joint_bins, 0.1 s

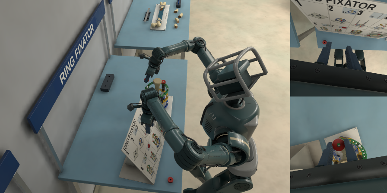R joints 122 56 -103 103 -86 86 51, 503 -276 231, 35 -3 -94, -8 -100 0, 28. L joints 139 36 -111 97 -51 96 46, 411 159 302, 0 0 -100, -16 -99 -1, 36. Torso joints 350. Base. Camera 270 914 1245, 15 -71 -69, -98 -18 -3

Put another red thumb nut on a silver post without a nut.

127 129 128 129 127 127 129 1 128 128 128 128 128 128 128 83 128 128 128 128
